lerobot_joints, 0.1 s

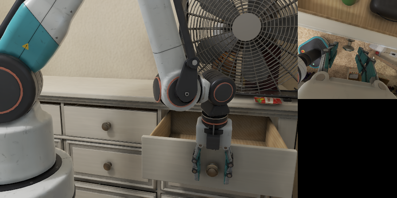R joints 13 35 162 11 84 -61, 510 -59 60, 14 15 -98, 74 -67 0, 65. Torso joints 108. Camera 49 -582 415, 44 87 -22, 89 -45 0
{"j1.pos": 12.5, "j2.pos": 34.5, "j3.pos": 162.4, "j4.pos": 10.5, "j5.pos": 83.7, "j6.pos": -60.8, "grip.pos": 54, "t1.pos": 108.4}

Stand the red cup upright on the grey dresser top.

{"j1.pos": 12.4, "j2.pos": 31.6, "j3.pos": 159.7, "j4.pos": 10.0, "j5.pos": 83.9, "j6.pos": -60.6, "grip.pos": 58, "t1.pos": 108.5}
